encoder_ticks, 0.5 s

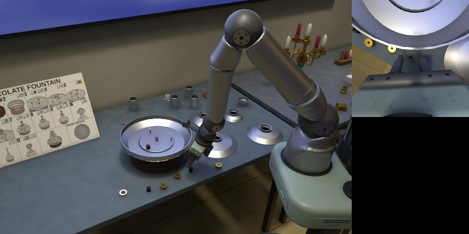R joints -1 38 -19 139 -25 -17 38, 416 -124 53, 31 -14 -94, -43 -90 0, 40. Torso joints 505. Base. Camera 476 828 874, 0 -84 -54, -100 -1 1
2038,2481,1835,3632,1764,1855,2484,40,505,0,0,2048

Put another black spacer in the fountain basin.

2031,2531,1832,3622,1783,1818,2480,40,505,0,0,2048
